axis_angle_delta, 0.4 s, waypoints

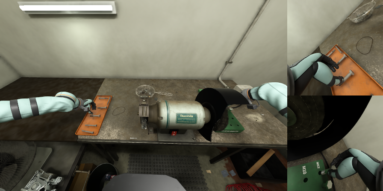R 502 -459 117, 3 -3 -100, 86 52 1, 12, tips 13 27 105, 18 50 105, 4 53 105. L 471 337 67, -3 -6 -100, -100 -1 3, 24, tips 13 -21 105, 17 -58 106, 3 -58 105. Base. Head 2 40. Camera 102 3 552, 73 2 -68, 3 -100 0

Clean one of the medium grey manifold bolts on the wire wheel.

right position: 0.0 0.0 0.0; gripper: 0.0; thumb: -0.1 0.9 -0.3; index: -0.1 -0.4 -0.2; middle: 0.0 -0.5 -0.2
left position: 0.0 0.0 0.0; gripper: 2.5; thumb: -0.1 0.0 0.0; index: 0.0 -0.1 0.0
base: 0.0 0.0 0.0
